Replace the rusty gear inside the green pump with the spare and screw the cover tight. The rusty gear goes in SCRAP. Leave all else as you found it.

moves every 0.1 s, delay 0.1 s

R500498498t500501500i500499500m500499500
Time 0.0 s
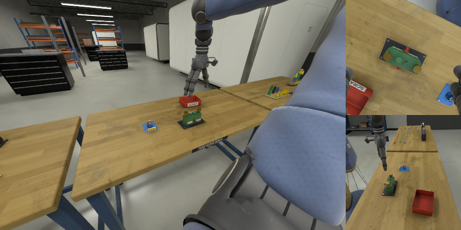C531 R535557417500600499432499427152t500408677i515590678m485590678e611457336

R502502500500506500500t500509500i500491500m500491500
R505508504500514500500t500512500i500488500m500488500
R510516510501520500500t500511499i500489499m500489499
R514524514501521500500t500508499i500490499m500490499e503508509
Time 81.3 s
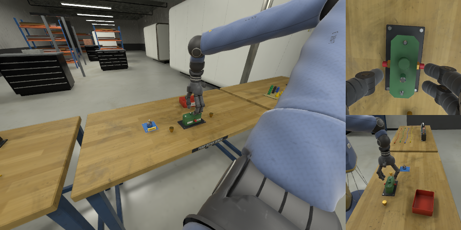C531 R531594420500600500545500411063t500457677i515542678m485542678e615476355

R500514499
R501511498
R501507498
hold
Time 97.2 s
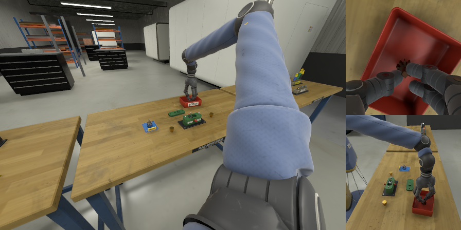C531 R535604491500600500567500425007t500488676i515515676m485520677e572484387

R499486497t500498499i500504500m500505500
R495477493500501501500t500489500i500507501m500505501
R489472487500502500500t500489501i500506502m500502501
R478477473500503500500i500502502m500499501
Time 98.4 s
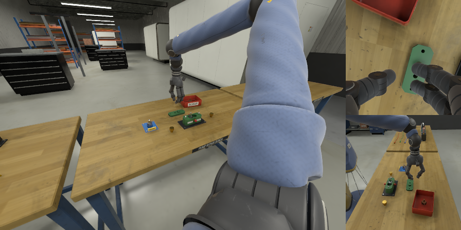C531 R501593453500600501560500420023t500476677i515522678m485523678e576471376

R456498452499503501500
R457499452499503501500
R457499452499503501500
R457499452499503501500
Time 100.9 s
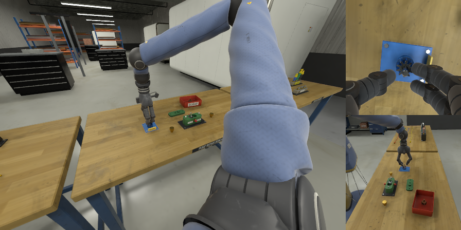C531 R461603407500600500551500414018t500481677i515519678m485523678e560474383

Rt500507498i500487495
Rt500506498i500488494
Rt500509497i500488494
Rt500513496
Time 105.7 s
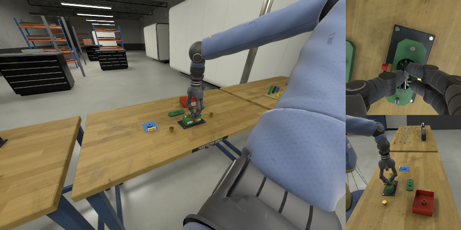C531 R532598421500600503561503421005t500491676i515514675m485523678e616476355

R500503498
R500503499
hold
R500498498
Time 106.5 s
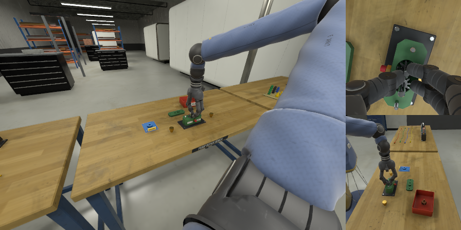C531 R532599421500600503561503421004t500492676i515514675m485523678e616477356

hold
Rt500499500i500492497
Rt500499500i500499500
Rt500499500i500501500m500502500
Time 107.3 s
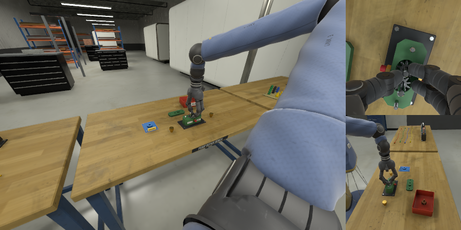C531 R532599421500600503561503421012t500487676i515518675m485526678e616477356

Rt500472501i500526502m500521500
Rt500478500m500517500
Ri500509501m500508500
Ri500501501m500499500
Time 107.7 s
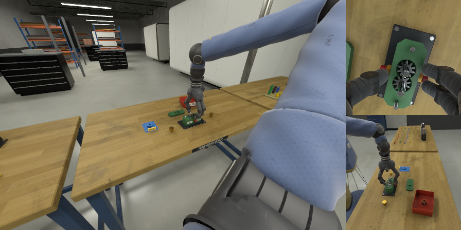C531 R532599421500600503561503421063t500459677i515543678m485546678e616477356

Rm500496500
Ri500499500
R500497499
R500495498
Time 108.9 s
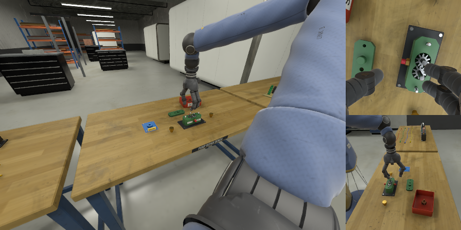C531 R522588432501600502556501417063t500457676i515542678m485543678e600470362

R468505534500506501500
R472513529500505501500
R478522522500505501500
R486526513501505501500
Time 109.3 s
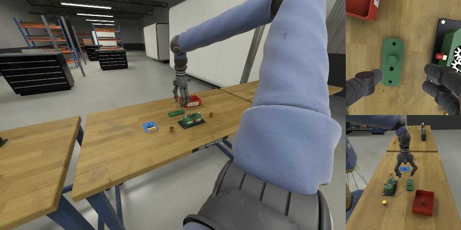C531 R509592446501600500549499413063t500457676i515542678m485542678e585472373

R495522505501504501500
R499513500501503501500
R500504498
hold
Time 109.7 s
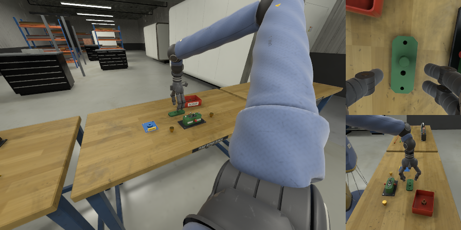C531 R507601448500600500544500410063t500457676i515542678m485542678e584476377

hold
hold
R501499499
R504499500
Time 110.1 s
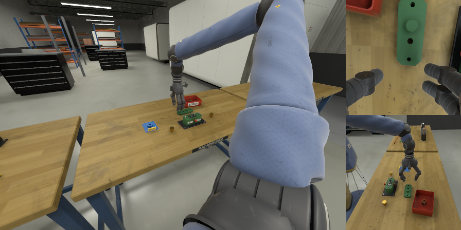C531 R507601448500600500544500410063t500457676i515542678m485542678e584476377

R512500502
R519505504500499500500
R523513506
R519518505
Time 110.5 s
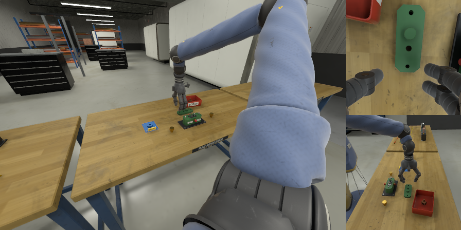C531 R512603450500600500545500411063t500457676i515542678m485542678e588479377

R510519502
R502515499
R499511498
R499507498
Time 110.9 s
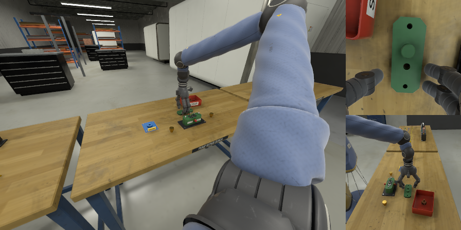C531 R516611451500600500545500411063t500457676i515542678m485542678e590482379

hold
hold
hold
R508497501
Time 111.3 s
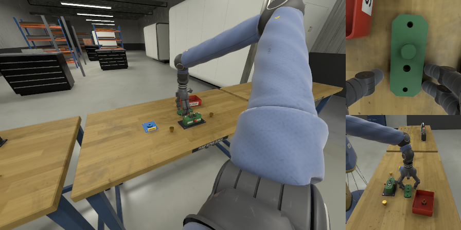C531 R516613451500600500545500411063t500457676i515542678m485542678e590483379

R515497503
R517498504
R514499504
R508499502
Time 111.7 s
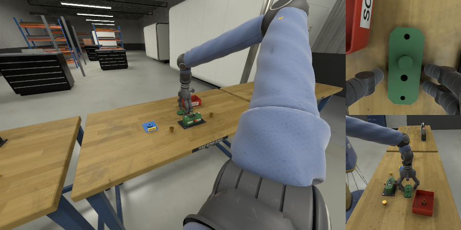C531 R522612453499600500545500411063t500457676i515542678m485542678e593484378

hold
R500498499501500499500
hold
hold
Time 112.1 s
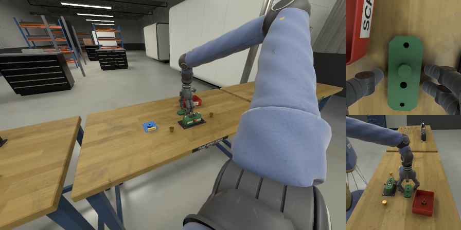C531 R523613454500600500545500411063t500457676i515542678m485542678e593483378

R500498498t500504500i500496500m500496500
Rt500505500i500495500m500495500
Ri500495500m500495500
Rt500505500i500495500m500495500
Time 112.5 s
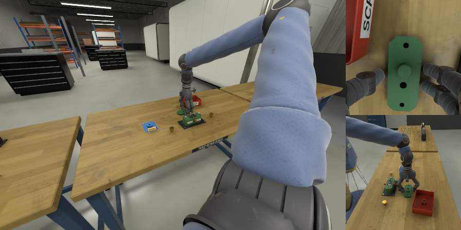C531 R523613454500600501545500411056t500460676i515539678m485539678e593483378

Rt500505500i500495500m500494500
Rt500505500i500495500m500494500
Rt500505500i500500499m500499500
Rt500508498i500494498m500493498
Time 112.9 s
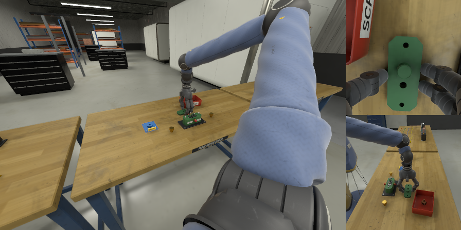C531 R523613454500600501545500411048t500465677i515536678m485536679e593483378

R500499499t500516495i500487497m500486496
Rt500523492i500480495m500480494
hold
Rt500523493m500480495
Rt500522493i500481495
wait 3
R500497499
R500491499
R500482498
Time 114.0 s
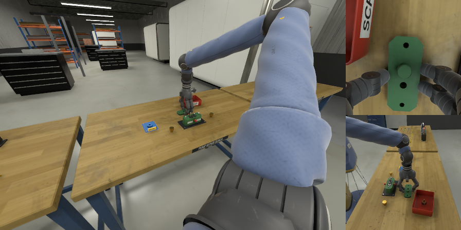C531 R523612454500600501545500411045t500467676i515534678m485534678e593483377

R500469497
R500457495
R502451488
R504453480
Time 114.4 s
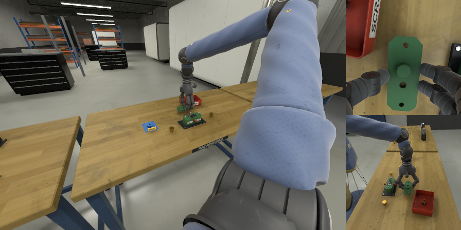C531 R523599453500600501545501411045t500466676i515534678m485534678e594475371

R507463469
R509474460499500500500
R511485454
R512494452
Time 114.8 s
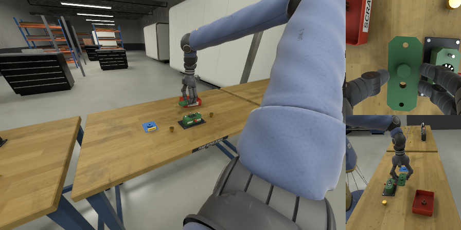C531 R527586439500600501545501411045t500466676i515534678m485534678e604471360

R511501455
R508503461
R505506474
R503508486
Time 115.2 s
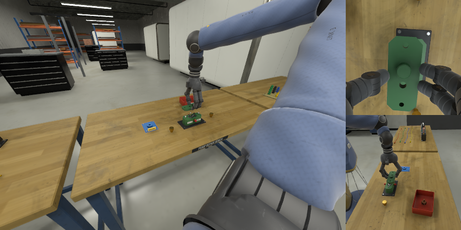C531 R531587422500600501545501411045t500466676i515534678m485534678e614473353

R501505494
hold
hold
hold
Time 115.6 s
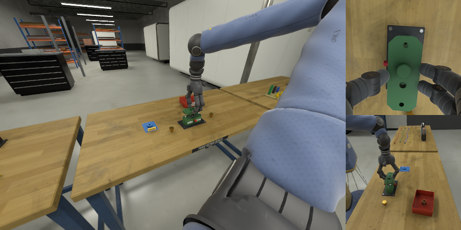C531 R531590420500600500545500411045t500466676i515534678m485534678e615474353

hold
R500498498501500500500
R500499498503500500500
R501500498503500500500
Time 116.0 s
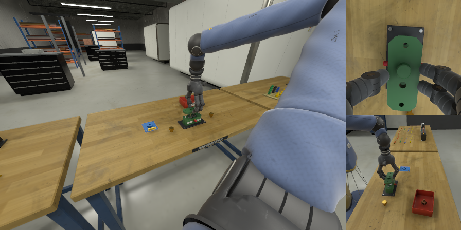C531 R531590420500600501545501411045t500466676i515534678m485534678e616474353

R501501498
R500502498
R499502499
R500502499
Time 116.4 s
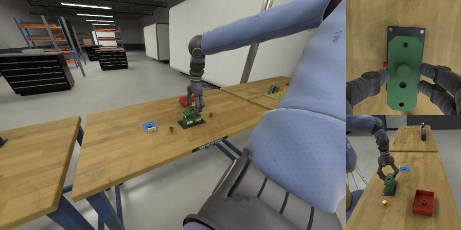C531 R531592420500600503545503411045t500466676i515534678m485534678e616475354

R500503498
R500503498
R500502498
R500502498
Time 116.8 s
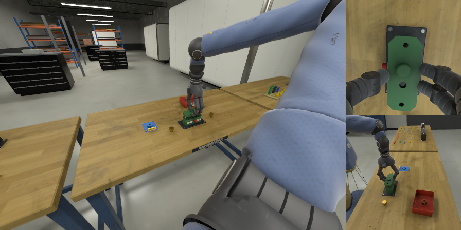C531 R531594420500600503545503411045t500466676i515534678m485534678e617477355

R500503498
R500503499
R500502499
R499502498
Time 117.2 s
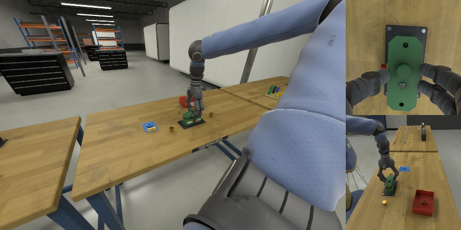C531 R531597420500600503545503411045t500466676i515534678m485534678e617478356

R499502498
R500502498
R500503498
hold
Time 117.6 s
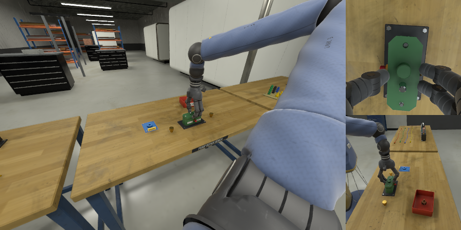C531 R531599420500600503545503411045t500466676i515534678m485534678e617479357

R500499499
R500497499
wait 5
R500499498t500512497i500491498m500490498
Rt500499500i500499500m500499500
Rt500499500i500501500m500501500
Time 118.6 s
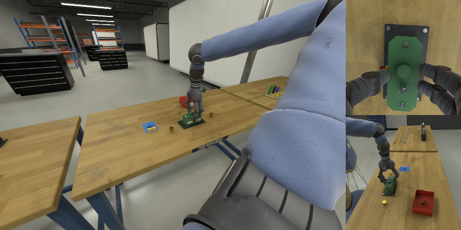C531 R531600420500600503545503411048t500464677i515534678m485534678e617479357

R500498499t500498500i500503500m500503500
Rt500498500i500504500m500504500
Rt500494500i500506500m500506500
Ri500504500
hold
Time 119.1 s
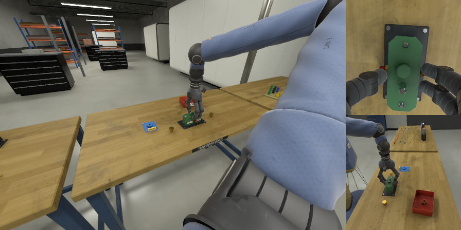C531 R531599420500600503545503411057t500460677i515539678m485539678e617479357

hold
Ri500501500
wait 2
R499495498
R499491498
R502484499501496500500
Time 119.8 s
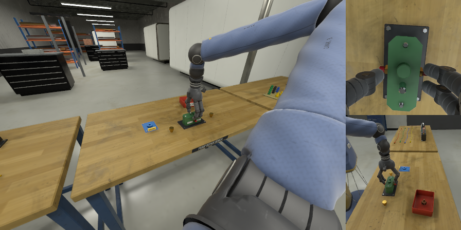C531 R531599420500600503545503411061t500458676i515541678m485541678e617478356

R506475501500490500500
R517473507499484499500
R531479514499479499500
R542487519499475499500
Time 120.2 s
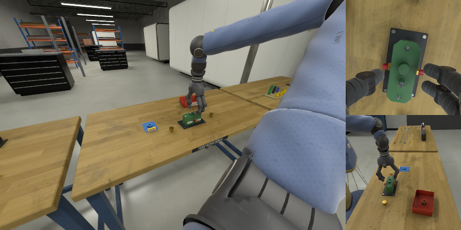C531 R536590422500600503560502420061t500458676i515541678m485541678e618473350

R546494521499474499500
R546499521500474499500
R545504521500474499500
R540512518500474499500
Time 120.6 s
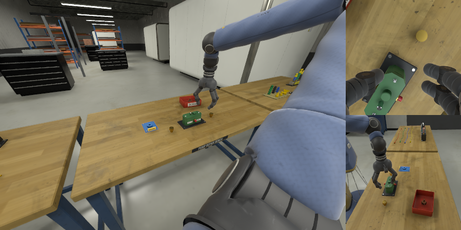C531 R556588432499600501586501449061t500458676i515541678m485541678e620471345

R531523514500475499500
R520526508500477499500
R509522503500482499500
R502513499500488499500
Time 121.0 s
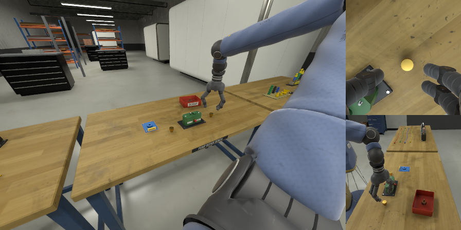C531 R567598438499600500598501482061t500458676i515541678m485541678e620473347

hold
R499499498
R499498499501500500500
R500499499
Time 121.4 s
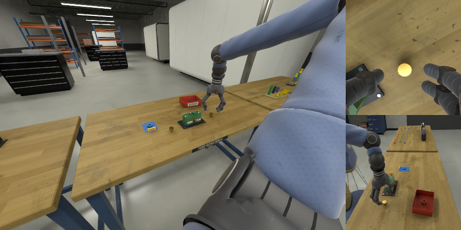C531 R567600438500600500599500489061t500458676i515541678m485541678e620473347

hold
R500502498t500508500i500492500m500491500
R500509499t500502500i500499500m500498500
R500514499t500510498i500493499m500493498
